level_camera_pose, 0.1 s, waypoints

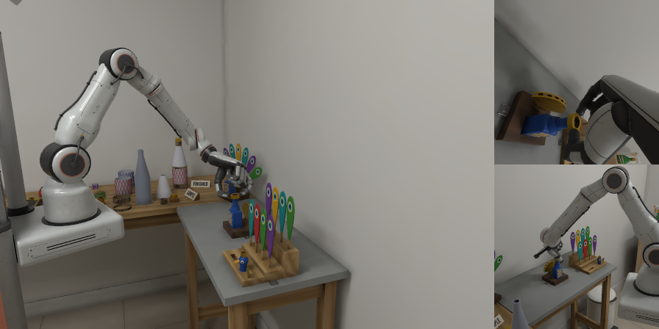R -46 429 1276, 13 86 -50, 99 -13 3, 18, tips 24 39 155, 25 92 157, 9 64 90, -14 61 80, -32 59 73. Base. Camera 578, 0 23 97, 100 0 0
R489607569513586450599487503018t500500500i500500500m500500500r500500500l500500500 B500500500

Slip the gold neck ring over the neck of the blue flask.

R489608569510586450599490503002t501505499i501496499
